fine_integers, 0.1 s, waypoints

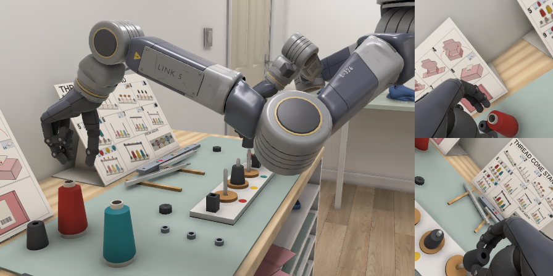R 426 26 135, 1 -1 -100, 97 23 1, 23, tips 16 27 124, 23 65 125, 6 65 125, -10 43 56, -22 42 51. L 619 437 158, 0 -1 -100, -100 -3 0, 38, tips 15 -20 125, 24 -73 126, 7 -73 126, -10 -40 66, -21 -39 59. Base. Camera 117 961 372, 40 -88 -25, -91 -42 0
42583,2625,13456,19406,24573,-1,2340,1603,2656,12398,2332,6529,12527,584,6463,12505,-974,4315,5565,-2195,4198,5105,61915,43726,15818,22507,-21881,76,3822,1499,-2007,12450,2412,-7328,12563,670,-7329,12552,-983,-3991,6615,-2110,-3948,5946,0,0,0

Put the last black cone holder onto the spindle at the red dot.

42542,2534,13245,19499,24510,61,883,1615,3582,12226,2257,5924,12446,653,6012,12348,-986,4271,5569,-2129,4111,5175,65298,49560,14700,23629,-20759,25,3835,1506,-1983,12451,2406,-7243,12558,664,-7243,12545,-985,-3982,6532,-2172,-3943,5880,84,42,-5
